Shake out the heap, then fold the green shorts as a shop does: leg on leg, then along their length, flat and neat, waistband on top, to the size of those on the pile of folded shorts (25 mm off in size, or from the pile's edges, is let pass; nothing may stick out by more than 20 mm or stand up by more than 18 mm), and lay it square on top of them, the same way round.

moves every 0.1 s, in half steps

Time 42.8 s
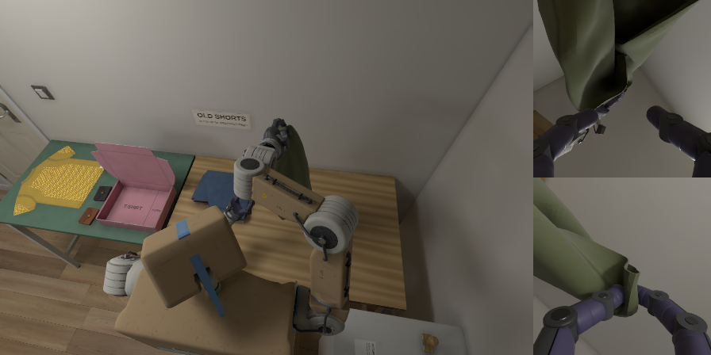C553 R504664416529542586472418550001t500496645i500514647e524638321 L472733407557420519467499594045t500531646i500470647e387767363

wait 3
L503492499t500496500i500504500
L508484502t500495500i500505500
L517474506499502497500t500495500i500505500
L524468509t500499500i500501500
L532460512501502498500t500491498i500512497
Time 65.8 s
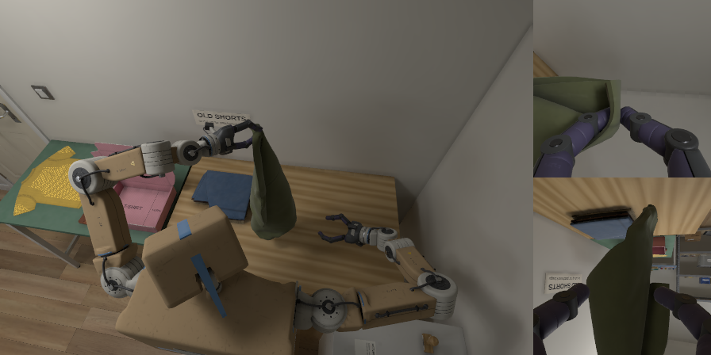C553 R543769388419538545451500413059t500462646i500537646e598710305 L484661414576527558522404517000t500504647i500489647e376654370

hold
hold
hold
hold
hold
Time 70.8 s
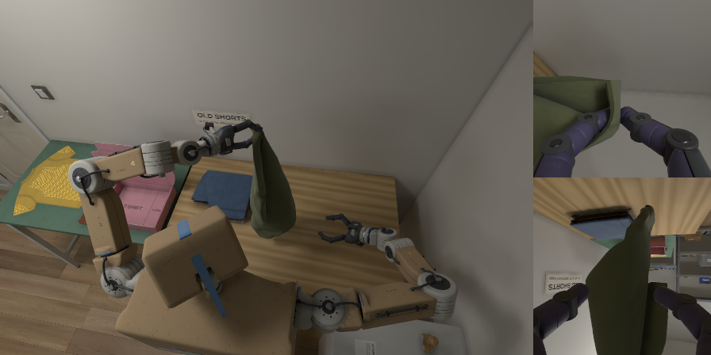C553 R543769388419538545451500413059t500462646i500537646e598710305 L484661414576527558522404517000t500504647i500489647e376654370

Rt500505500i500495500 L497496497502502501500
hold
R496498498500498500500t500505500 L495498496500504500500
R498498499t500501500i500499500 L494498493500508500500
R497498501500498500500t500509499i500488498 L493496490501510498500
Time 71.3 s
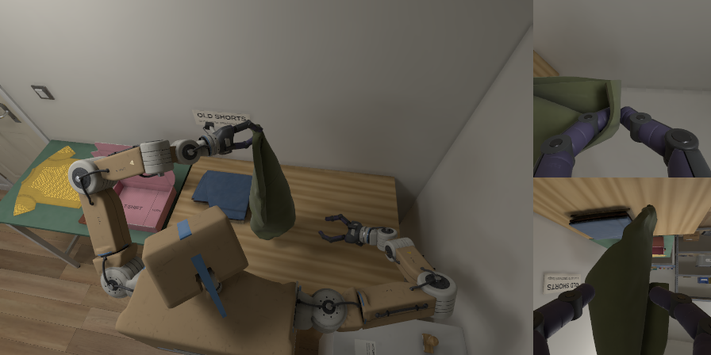C553 R543769388419538544452500412050t500467646i500533646e598710305 L484661414578528556523404515000t500504647i500489647e375654371

R497498501t500502500i500497500 L494496489501512498500
R497500501502498501500t500510498i500486497 L494498489500514500500
R497500501502496501500t500498500i500503501 L494498489500516500500
R499500502t500497501i500504501 L495498487500516500500
R499500502499496502500 L495498487500518500500
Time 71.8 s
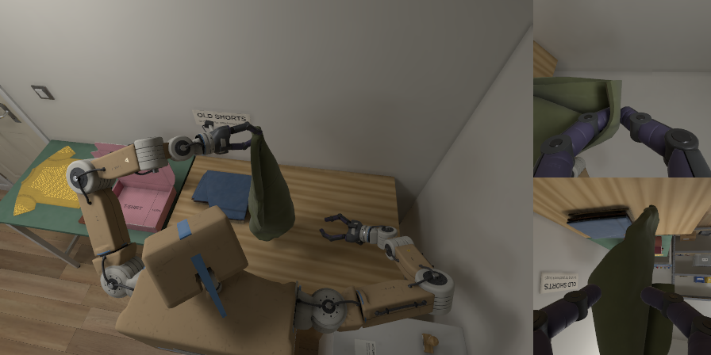C553 R543770389417537543454500411039t500471645i500527646e597710308 L483662411585527545525404512000t500504647i500489647e371658373

R497500501501496503500 L494498484500520500500
R498500504502496501500 L494498484500522500500
R497500503502496501500 L494498484500524500500
R498500504499496502500 L494498484500524500500
R498502504499496502500 L493498481500526500500
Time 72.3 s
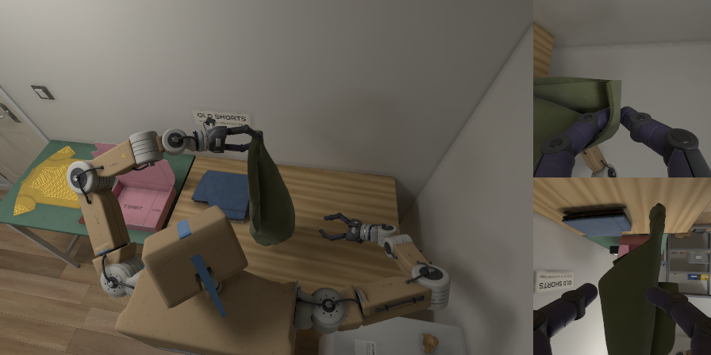C553 R543771391415535539458500409044t500469646i500530646e596711311 L483662407592528527527404507000t500504647i500489647e367663376

R498502504502496501500 L494498480498526499500
R498500504502496501500 L495500482498526499500
R498500504502496501500 L495500482500526500500
R498502504501494503500 L495498482501524498500
R499502502 L495500482500524500500
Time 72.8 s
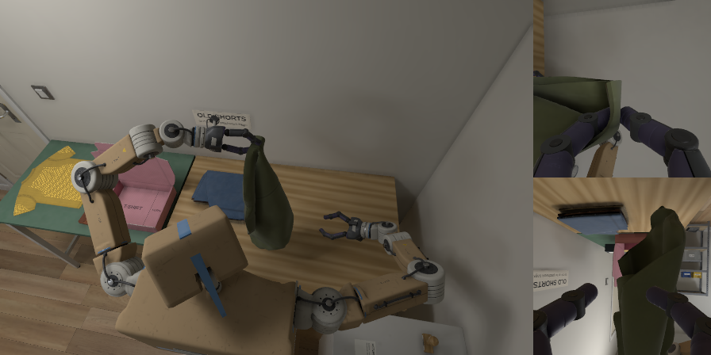C553 R544772392413533536462500407044t500469646i500530646e595713315 L483663402596528505528404501000t500504647i500489647e367668379

R497500501500496500500 L497498483500524500500
R497500503502496501500 L497498483500522500500
R498500504501496503500 L494498484500522500500
R498500504 L494500484500520500500
R497500501500496500500 L497500488500518500500
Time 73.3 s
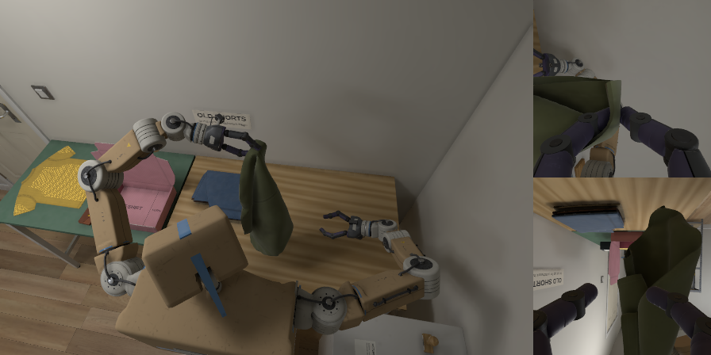C553 R544773393411532533465499406044t500469646i500530646e594714318 L482663398595528485528404495000t500504647i500489647e369670381

R497500501 L497498488500516500500
R497500501502498501500 L496498489498516499500
R497498501502498501500 L496498489499512497500
R498498499500498500500 L496498489500510500500
R498498499 L495498491500508500500
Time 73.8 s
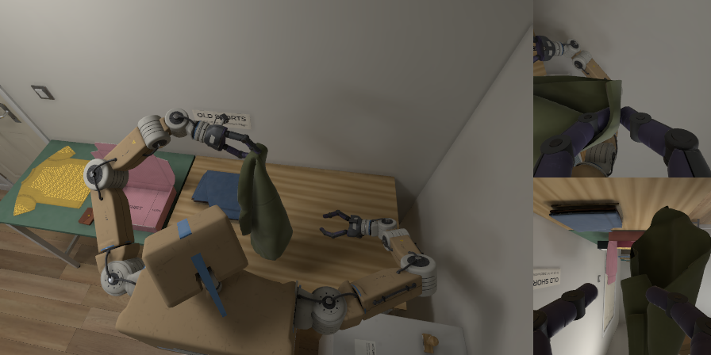C553 R544774394410531531468500405044t500469646i500530646e593715320 L482664395592528473527404492000t500504647i500489647e372671383

L496496494500506500500
hold
hold
L495498496
hold
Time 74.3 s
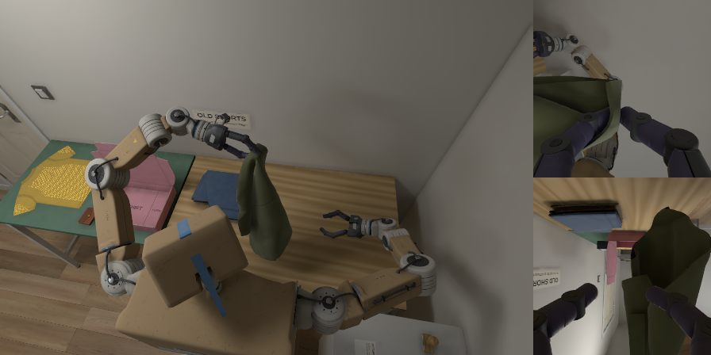C553 R544774394410531530468500405044t500469646i500530646e593715320 L482664395591528471527404491000t500504647i500489647e373671383

hold
hold
hold
L495498498
R497496497
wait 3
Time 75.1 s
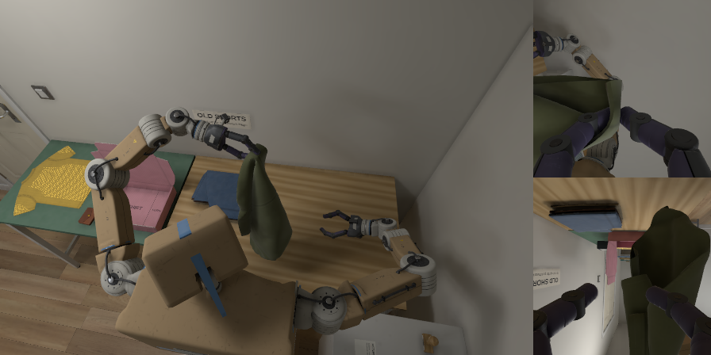C553 R544774394410531531468500405044t500469646i500530646e593715320 L482664395591528471527404491000t500504647i500489647e372671383

hold
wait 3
R490494498514498504500t500497500i500503500 L495494496
R483494499524496509500 L495492496
R481494498531494510500 L495490496
R480492500531496510500 L494486493
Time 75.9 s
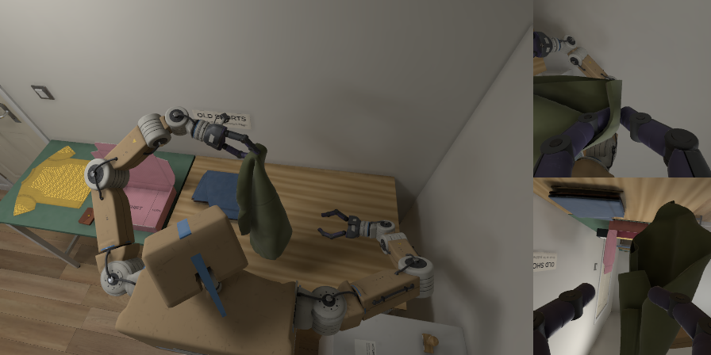C553 R542773394408523532470512405049t500466646i500532646e593720320 L482663395591528471527404491000t500504647i500489647e373671383

R478492499531496510500 L495480491
R478492499531496510500 L495478491
R480492500530496511500 L495474491
R480492500530496511500 L495472491
R478494499530496511500 L494470489
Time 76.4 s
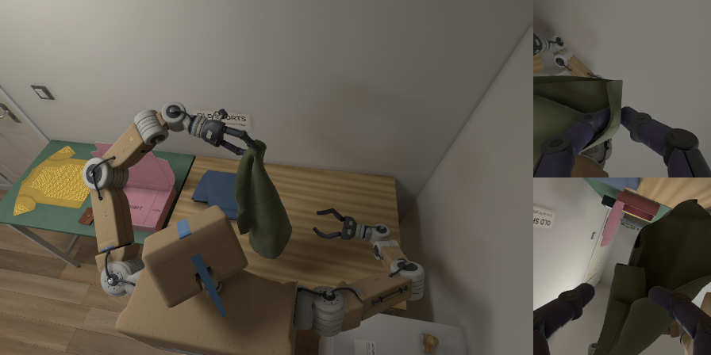C553 R537771395405505532472536411050t500466646i500533646e590730321 L481657393591528471527404491000t500504647i500489647e374668381

R478494499531496510500 L494468489
R478492501531496510500 L494464489
R479492502531496510500 L494464489
R480494500530496511500 L494464489
R480492500530496511500 L494464489
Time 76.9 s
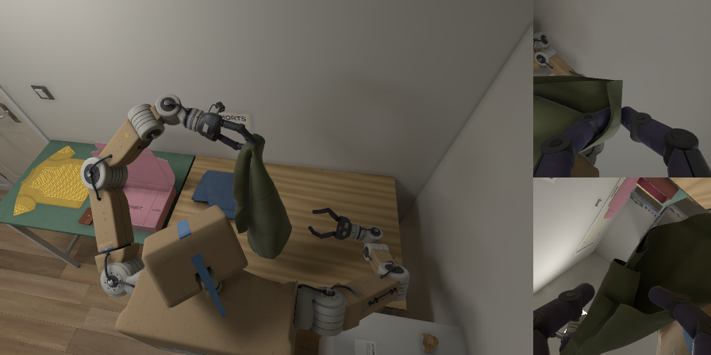C553 R532770395404488526471557423050t500466646i500533646e582742324 L481649391591528471527404491000t500504647i500489647e376663378

R479492502531496510500 L494466489
R478492501529496509500 L495468487
R474492499528502511500 L496470489
R472492498525508512500 L496470489
R470492497525510512500 L494472489
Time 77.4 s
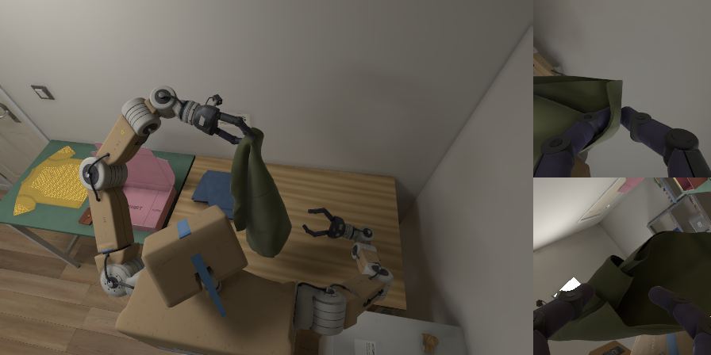C553 R527768396406473522465573441050t500466646i500533646e573752327 L481641389591528471527404491000t500504647i500489647e379658375

R468492498525510512500 L495476491
R468492498525510512500 L494480493
R470492499527510512500 L496484494
R470492499525510512500 L495488496
R470492499525510512500 L495492496
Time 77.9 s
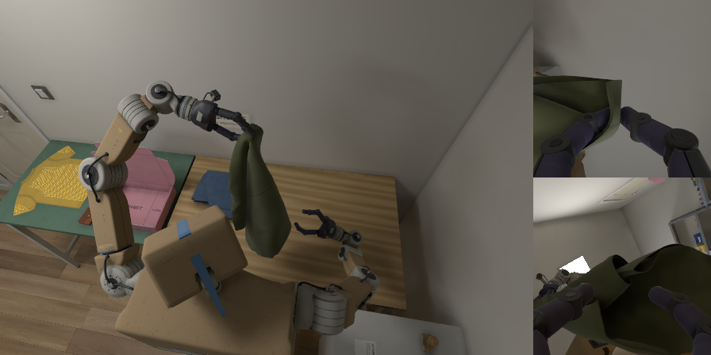C553 R519767396412457521452580463050t500466646i500533646e564760328 L480637388591528471527404491000t500504647i500489647e380656373

R470492499525510512500
R470492499525510513500
R470492499525510513500
R470492499525510512500
R470492497526510510500
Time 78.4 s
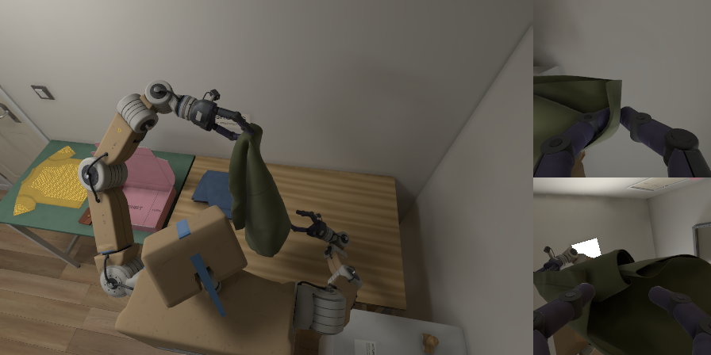C553 R512765397420443518441580488050t500466646i500533646e551765331 L480636388592528471527404491000t500504647i500489647e380656373

R470492497527510512500
R470492499525510512500
R471490500524510511500e457490531
R483492499515506505500e480490519
R493494497
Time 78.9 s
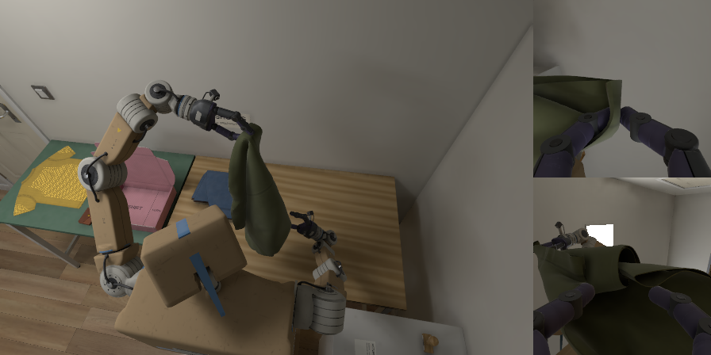C553 R506764397427433511433574510050t500466646i500533646e540765337 L480636388592528471527404491000t500504647i500489647e380656373

hold
hold
L500496496
hold
hold
R500494496
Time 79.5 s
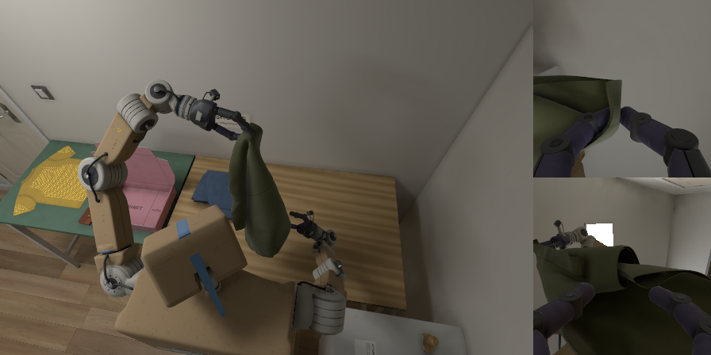C553 R506764397426433511434574510050t500466646i500533646e540765337 L480636388592528471527404491000t500504647i500489647e380656373

hold
R500496496
R500496496
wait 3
R496492494t500504500i500497500
R495488491t500505500i500495500e509506489
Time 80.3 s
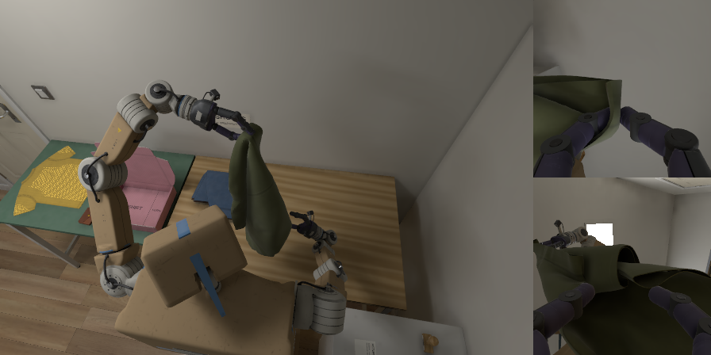C553 R506764397426433511434574510049t500467646i500532646e541765337 L480636388592528471527404491000t500504647i500489647e380656373

R492484488499502502500t500506499e519510478
R490478484501504503500t500505499i500495500e524512471
R487472481501504503500t500504499i500495499e525510470
R485470480501504503500t500513497i500482495e526508472
R483470479501506503500t500504500i500494499e524504476
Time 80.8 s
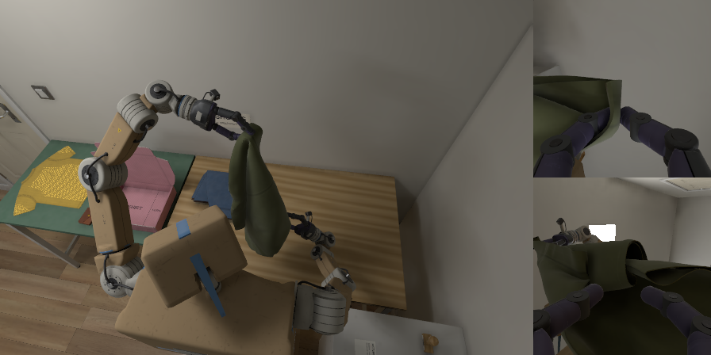C553 R503758394428432512433573512029t500477645i500522645e548768329 L480636387592528471527404491000t500504647i500489647e381656373

R483470479501506503500t500497501i500503501
R487472481499504502500t500493502
R488476483499504502500i500506502
R491480487501502503500
R493488490501502503500
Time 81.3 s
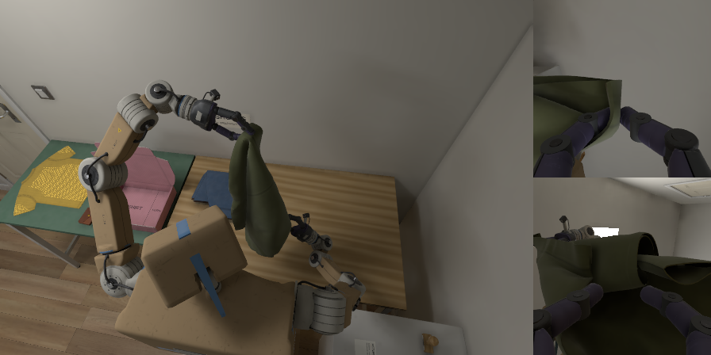C553 R500752390430430515432572515034t500474646i500525647e555767325 L480636387592528471527404491000t500504647i500489647e381656373

hold
hold
R499496497
hold
hold
R490496498
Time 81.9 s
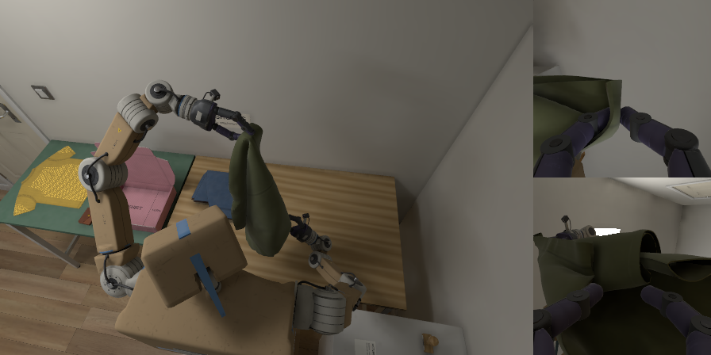C553 R499752389430430516432571515035t500474646i500525647e555767324 L480636387592528471527404491000t500504647i500489647e381656373

R479496497
R475494497
R476494495501498498500
R476496495
R476496495
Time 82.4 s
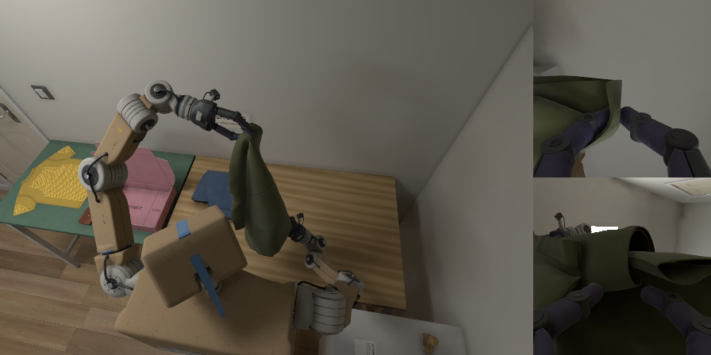C553 R493751389430430515432572515035t500474646i500525647e554767326 L480636388592528471527404491000t500504647i500489647e381656373

R477494498
R477494498
R484488497
R492480498
R496476500
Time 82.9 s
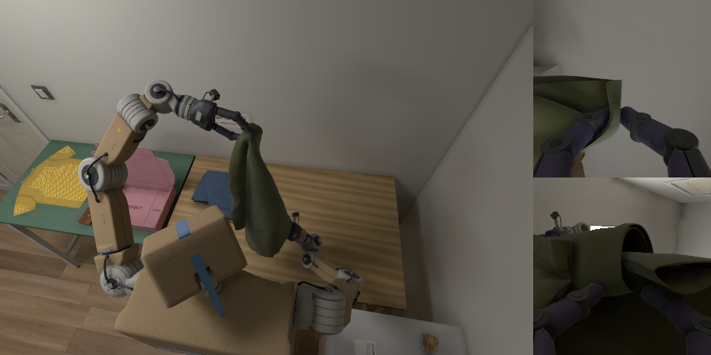C553 R489748389430430515432572515035t500474646i500525647e554765328 L480636388592528471527404491000t500504647i500489647e381656373

R496476500
R493476501
R493478501
R496486498
hold
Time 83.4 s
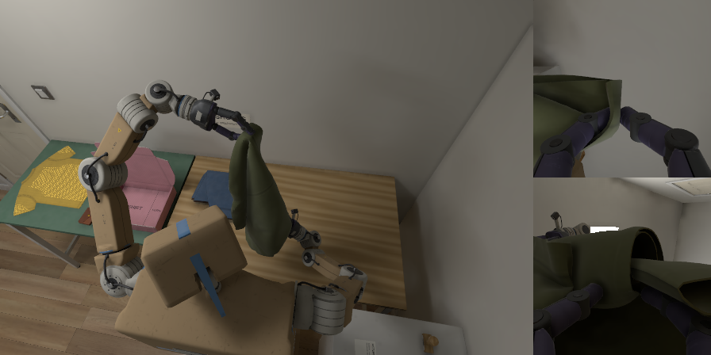C553 R488744390430430515432572515035t500474646i500525647e557763330 L480636388592528471527404491000t500504647i500489647e381656373

hold
hold
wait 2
R498498499
hold
hold
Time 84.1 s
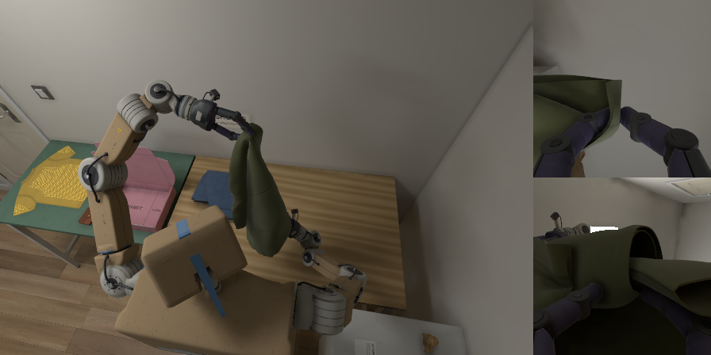C553 R488744390430430515432572515035t500474646i500525647e557763330 L480636388592528471527404491000t500504647i500489647e381656373

hold
hold
hold
hold
hold
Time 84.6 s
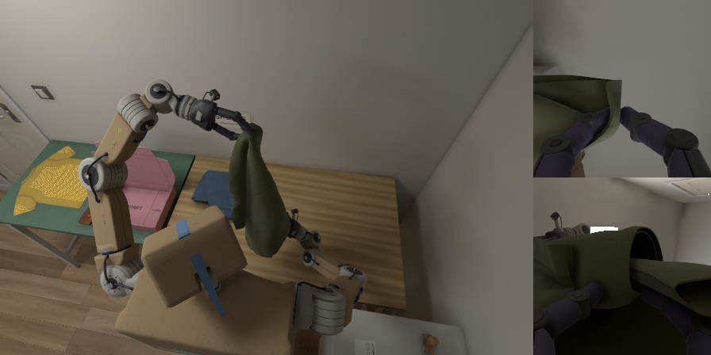C553 R488744390430430515432572515035t500474646i500525647e557763330 L480636387592528471527404491000t500504647i500489647e381656373

R499494497t500502500i500498500
R498490499t500508498i500488497
R496490498500502500500t500516495i500476492
R496492498t500520493i500471488
Rt500511496i500485494
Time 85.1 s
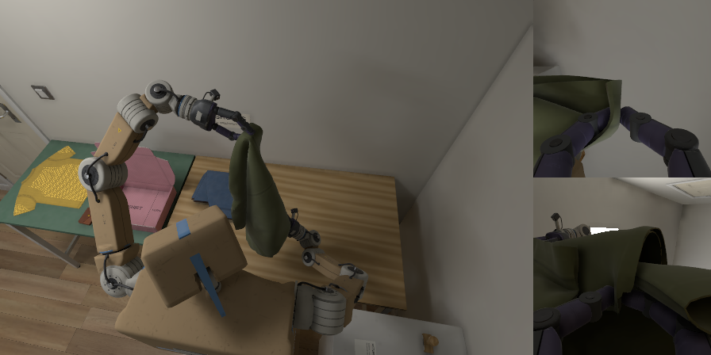C553 R487743391430430516432572515001t500488642i500505640e558762330 L480636387592528471527404491000t500504647i500489647e381656373

Rt500504500i500497501
R499496497t500505500i500496500
Rt500515494i500482491
Rt500525486i500469479
Rt500525486i500468479
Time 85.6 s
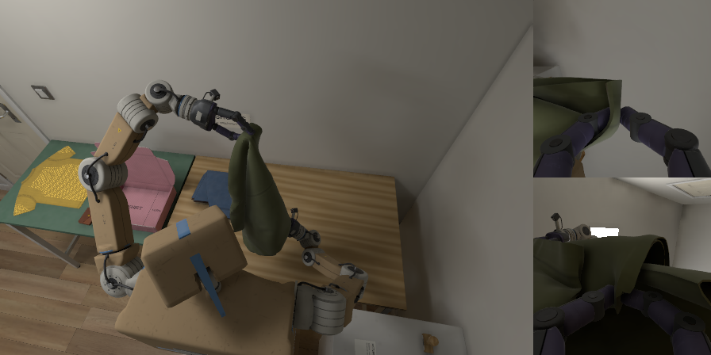C553 R487743391430430516432572515000t500489644i500506642e558762330 L480636388592528471527404491000t500504647i500489647e381656373

hold
Rt500525485
Ri500468478
hold
hold
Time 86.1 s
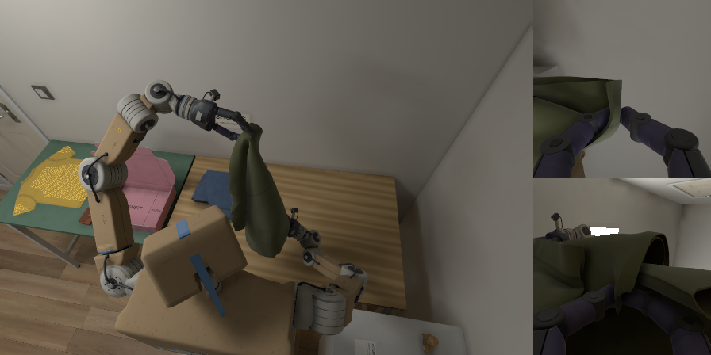C553 R487743391430430516432572515000t500489644i500505642e558762330 L480636388592528471527404491000t500504647i500489647e381656373

hold
hold
hold
hold
hold
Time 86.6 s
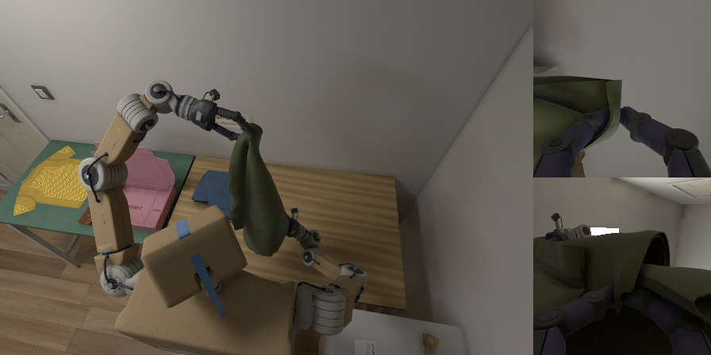C553 R487743391430430516432572515000t500489644i500505642e558762330 L480636388592528471527404491000t500504647i500489647e381656373

hold
hold
hold
hold
hold
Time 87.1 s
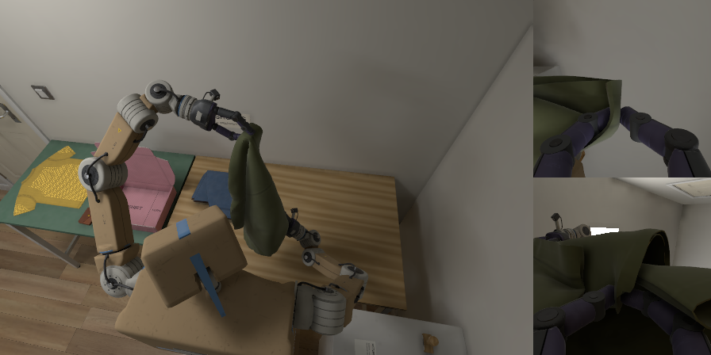C553 R487743391430430516432572515000t500489644i500505642e558762330 L480636388592528471527404491000t500504647i500489647e381656373

hold
hold
hold
hold
hold
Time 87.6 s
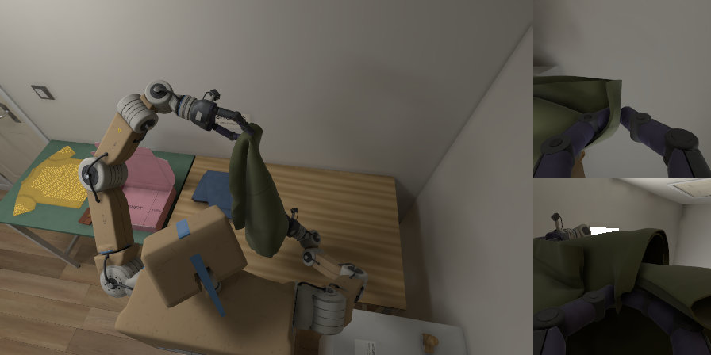C553 R487743391430430516432572515000t500489644i500505642e558762330 L480636388592528471527404491000t500504647i500489647e381656373

hold
hold
hold
hold
hold
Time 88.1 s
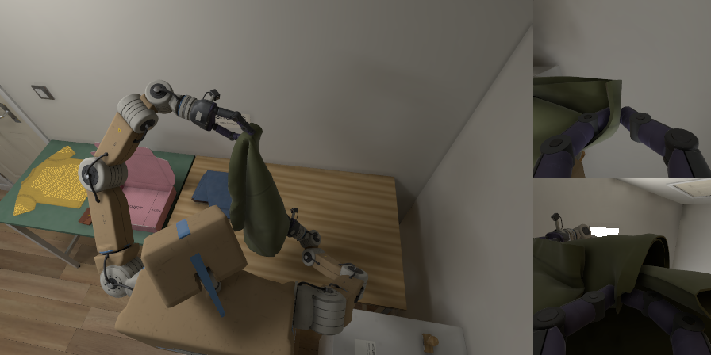C553 R487743391430430516432572515000t500489644i500505642e558762330 L480636388592528471527404491000t500504647i500489647e381656373

hold
hold
hold
hold
hold
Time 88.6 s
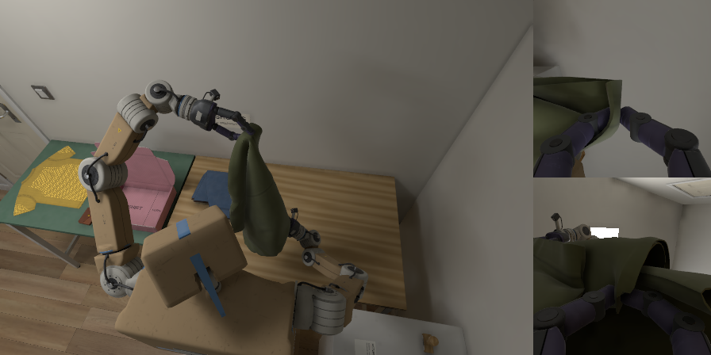C553 R487743391430430516432572515000t500489644i500505642e558762330 L480636388592528471527404491000t500504647i500489647e381656373

hold
hold
hold
hold
hold
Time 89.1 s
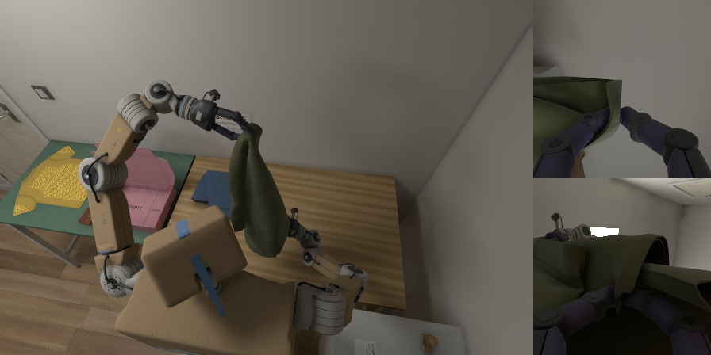C553 R487743391430430516432572515000t500489644i500505642e558762330 L480636388592528471527404491000t500504647i500489647e381656373

hold
hold
hold
hold
hold
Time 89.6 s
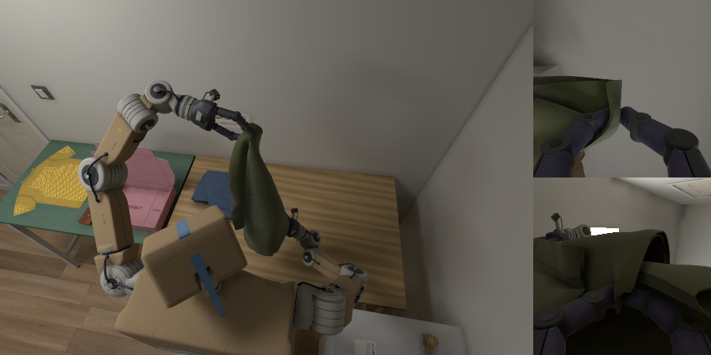C553 R487743391430430516432572515000t500489644i500505642e558762330 L480636388592528471527404491000t500504647i500489647e381656373

hold
hold
hold
hold
hold
